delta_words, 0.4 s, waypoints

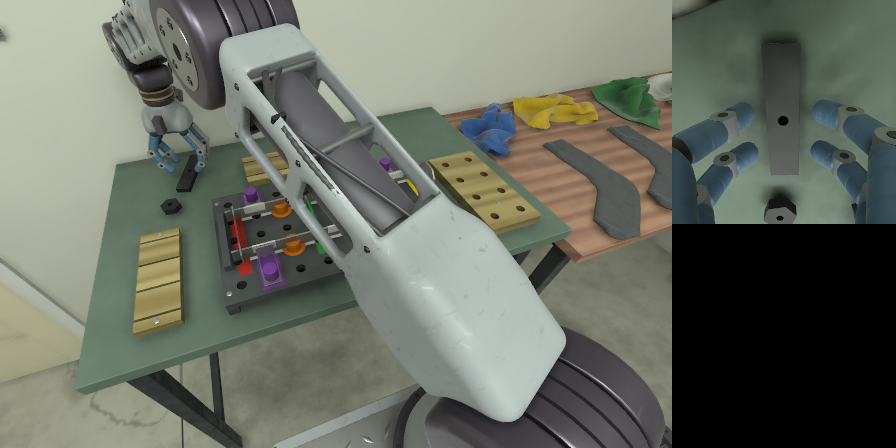R -347 446 609, 0 100 0, 100 0 5, 44, tips 18 -30 147, 18 30 147, -18 30 147, -18 -30 147. Camera 461, 0 73 68, 100 0 0

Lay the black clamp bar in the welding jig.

R left 1 down 26 tipaway 0 open 1t500500500i500499500m500500500r500500500
